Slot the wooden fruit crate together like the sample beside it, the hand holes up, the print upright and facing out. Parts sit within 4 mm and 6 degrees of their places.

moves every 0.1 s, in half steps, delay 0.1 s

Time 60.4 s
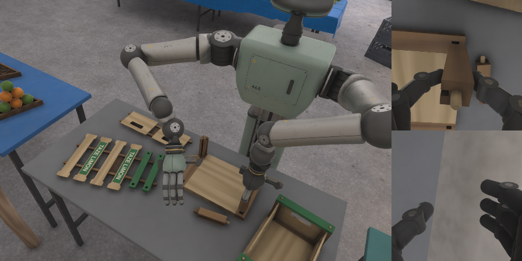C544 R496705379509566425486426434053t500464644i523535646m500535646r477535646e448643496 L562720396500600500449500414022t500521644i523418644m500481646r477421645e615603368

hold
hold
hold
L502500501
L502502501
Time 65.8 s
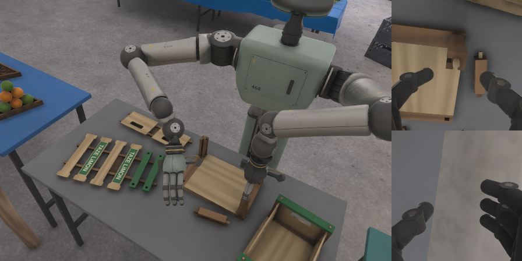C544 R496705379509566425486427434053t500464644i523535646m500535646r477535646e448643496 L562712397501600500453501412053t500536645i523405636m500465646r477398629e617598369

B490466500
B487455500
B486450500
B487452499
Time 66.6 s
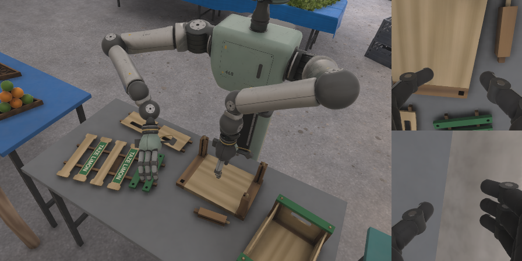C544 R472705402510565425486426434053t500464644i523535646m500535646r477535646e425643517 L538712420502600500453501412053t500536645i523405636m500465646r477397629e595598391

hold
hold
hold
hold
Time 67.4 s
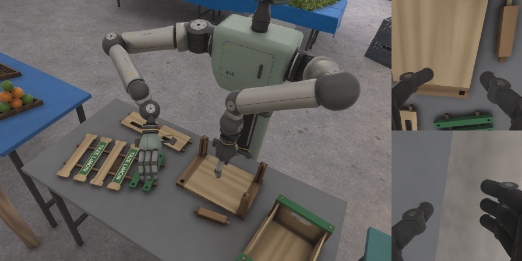C544 R473704402509566425486426434053t500464644i523535646m500535646r477535646e425643518 L539712420502600500453501412053t500536645i523405636m500465646r477397629e594597392

R572530491525506498500 L546462462
R601542484540508498500 L565450444
R614546481551510499500e564482314 L573446436
R614548481556514501500e594478308 L568448441
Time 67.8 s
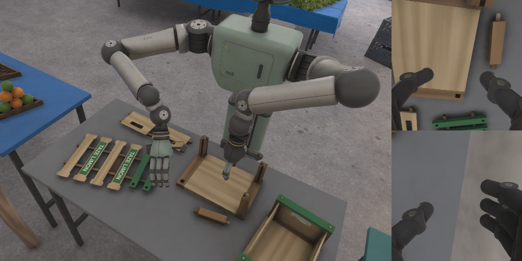C544 R486711400508577437482439423053t500464644i523535646m500535646r477535646e429643499 L547705412502600500453501412053t500536645i523405636m500465646r477397629e607594391

R607546482558516502500e619484324 L561452448
R605546486556516501500e633480347 L550456457
R602544489551514503500e644474372 L546462462
R590542490540512505500e637476402 L538468469
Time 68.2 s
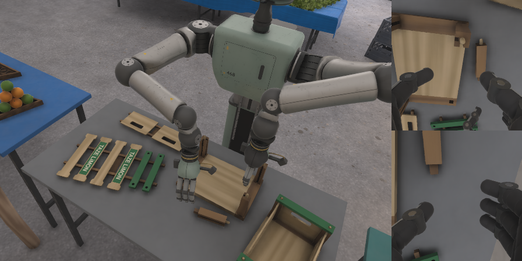C544 R507721396504595469474471408053t500464644i523535646m500535646r477535646e453639462 L559696401501600501453501412053t500536645i523405636m500465646r477397629e627589394

R577542491531510503500e625490427 L530474476
R550540492519506502500e591498454 L515484487
R525538498508502501500e551510479 L503494497
R505524502e522512490
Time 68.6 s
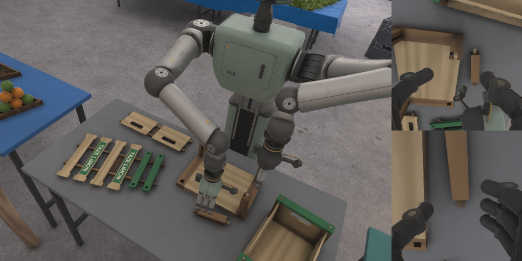C544 R527732394500600499466499406053t500464644i523535646m500535646r477535646e479635445 L567690394501600501453501412053t500536645i523405636m500465646r477397629e635588396

R500508504501500498500
hold
hold
R502498501
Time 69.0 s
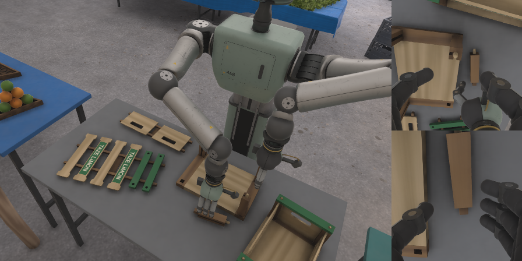C544 R527735394500600500466500406053t500464644i523535646m500535646r477535646e481637444 L567690394502600500453501412053t500536645i523405636m500465646r477397629e635588396

hold
hold
L496496505
hold
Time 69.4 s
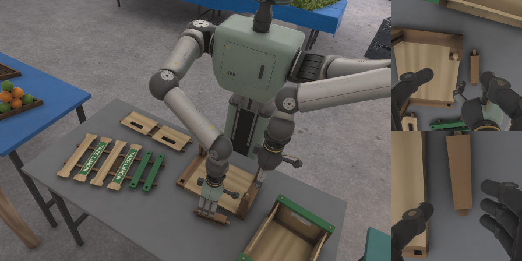C544 R528735394500600500466500406053t500464644i523535646m500535646r477535646e481637444 L567690393502600501453501412053t500536645i523405636m500465646r477397629e635588396

hold
hold
R492522499t500502500i500498500m500497500r500498500
R485548495t500506500i500494500m500494500r500494500
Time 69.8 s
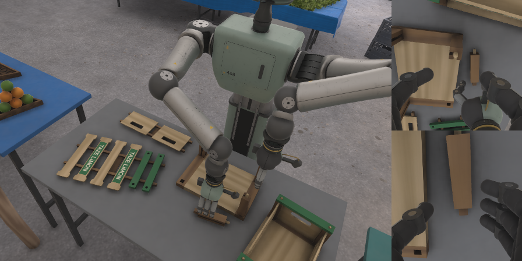C544 R527735394500600500466500406053t500464644i523535646m500535646r477535646e481637444 L567689394502600500453501412053t500536645i523405636m500465646r477397629e635588396

R486558498t500509500i500491500m500491500r500491500
R491552500t500511500i500489500m500489500r500489500
R497542501t500511500i500489500m500489500r500488500 L498498504
R498532504t500511500i500489500m500489500r500489500
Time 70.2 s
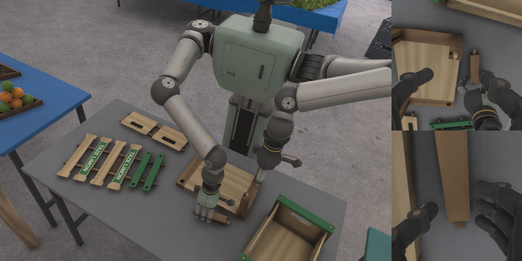C544 R525747393500600501466501406037t500471644i523527646m500526646r477527646e483644444 L567689394502600500453501412053t500536645i523405636m500465646r477397629e635588396

R500516504t500502500i500499500m500499500r500499500
R501504503t500511496i500496498m500495498r500496498
Rt500521491i500491496m500490496r500490496
Rt500525488i500487495m500486495r500487495
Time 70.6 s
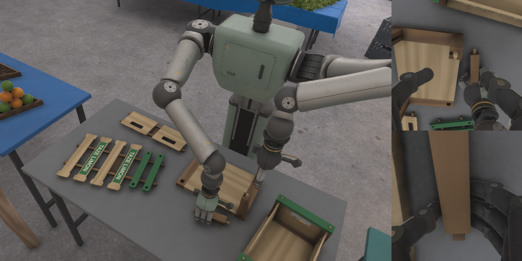C544 R525751393500600500466500406026t500477644i523521646m500521647r477521646e484647445 L567689394502600500453501412053t500536645i523405636m500465646r477397629e635588396

Rt500524489
R498498504t500525489i500486496m500485495r500485495
hold
hold
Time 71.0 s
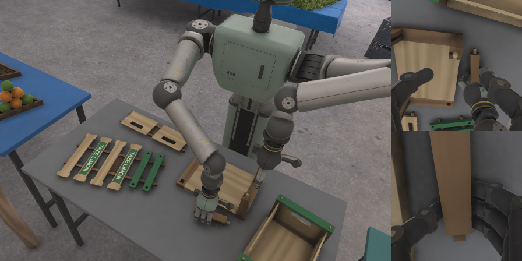C544 R525751393500600500466500406023t500479643i523520646m500520646r477520646e484647445 L567689394502600501453501412053t500536645i523405636m500465646r477397629e635588396

hold
hold
R498498504
R496498505
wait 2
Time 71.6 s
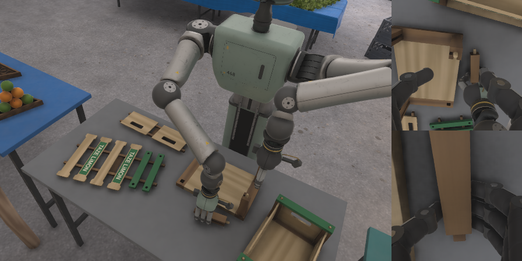C544 R525751393500600500466500406023t500479643i523520646m500520646r477520646e483647445 L567689394502600500453501412053t500536645i523405636m500465646r477397629e635588396

hold
R498470504 L480492520497520503500
R497442507499498497500e479462502 L459484536493542506500e473480505
R483424519495492482500 L448478547490554508500e467474509
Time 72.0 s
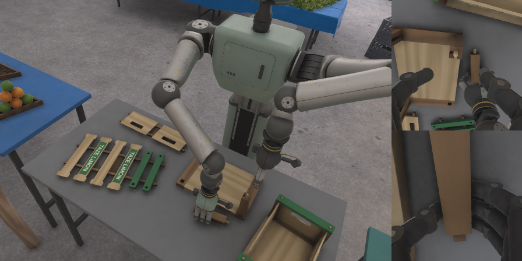C544 R525749393500600500466500406023t500479643i523520646m500520646r477520646e483646445 L565689395501600500448500415053t500536645i523405636m500465646r477397629e634587397

R464420536491484467500 L446478550490560508500e467476509
R450424548485478456500 L448480547488564508500
R445432554482474448500 L452482542486564507500
R444438556478474446500 L458484540485562504500
